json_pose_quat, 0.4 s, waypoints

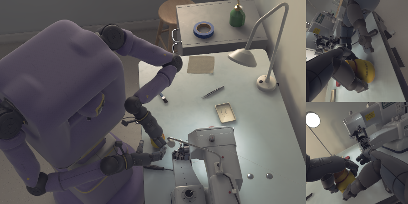R 408 113 827, -24 89 -39, 97 26 1, 83, tips 17 -11 104, 26 92 107, 7 92 107. L 389 168 799, 8 33 -94, -96 26 2, 56, tips 16 -2 105, 26 -74 107, 7 -74 107. Camera 970 -366 2111, -44 41 -80, 74 66 -8
{"right": {"position": [0.408, 0.113, 0.827], "rotation": [0.438, -0.505, -0.662, -0.338], "gripper": 0.083, "thumb": [0.017, -0.011, 0.104], "index": [0.026, 0.092, 0.107], "middle": [0.007, 0.092, 0.107]}, "left": {"position": [0.389, 0.168, 0.799], "rotation": [0.132, -0.597, 0.783, 0.111], "gripper": 0.056, "thumb": [0.016, -0.002, 0.105], "index": [0.026, -0.074, 0.107], "middle": [0.007, -0.074, 0.107]}}

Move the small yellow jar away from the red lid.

{"right": {"rotation": [0.438, -0.505, -0.662, -0.339]}, "left": {"gripper": 0.083, "thumb": [0.017, 0.010, 0.104], "index": [0.026, -0.092, 0.107], "middle": [0.007, -0.090, 0.107]}}
